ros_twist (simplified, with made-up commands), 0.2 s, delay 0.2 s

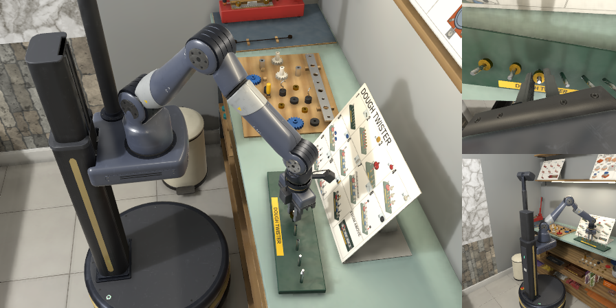R 450 -337 54, 0 0 -100, 33 -94 0, 21. Base. Camera 192 -1176 1162, 7 70 -71, 99 -12 -2

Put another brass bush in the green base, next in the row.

twist: {linear: {x: -0.003, y: 0.002, z: -0.023}, angular: {x: 0.00, y: 0.00, z: 0.00}}
gripper: {position: 0.017}
cmd_vel: {linear: {x: 0.000, y: 0.000}, angular: {z: 0.00}}
